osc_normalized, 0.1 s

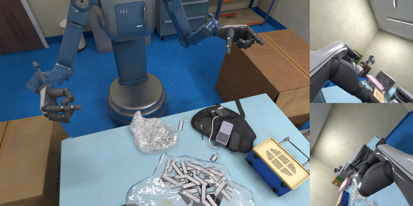R 754 -333 1034, 41 91 1, 91 -41 2, 0, tips 39 70 119, 24 73 178, 9 62 109, -15 57 103, -33 55 96. L 611 490 1059, 97 -23 -12, -26 -90 -34, 97, tips 21 16 175, 22 -143 178, 9 -62 106, -14 -57 94, -30 -55 85. Camera 1301 -164 1628, -62 17 -77, 27 96 -1

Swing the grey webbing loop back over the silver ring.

[0.000, 0.000, 0.000, 0.000, 0.000, 0.000, 1.00, 0.000, 0.000, 0.000, 0.003, -0.009, -0.004, -0.001, 0.002, -0.006, 0.000, 0.001, -0.017, 0.005, 0.004, -0.022, 0.000, 0.000, 0.000, 0.000, 0.000, 0.000, -0.43, 0.000, 0.000, 0.000, 0.001, 0.013, 0.006, 0.000, 0.000, 0.000, 0.000, 0.000, 0.000, 0.000, 0.000, 0.000]
